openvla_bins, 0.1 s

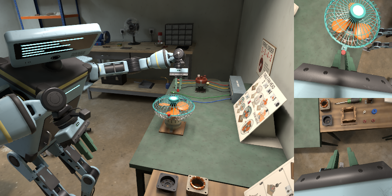R -184 176 644, 46 82 34, -13 44 -89, 27. L 193 -62 1224, -5 100 -8, -98 -4 17, 13. Base. Camera 1467, -4 -90 -43

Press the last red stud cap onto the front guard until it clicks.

128 128 128 128 128 128 62 126 132 125 128 128 128 0 128 128 128
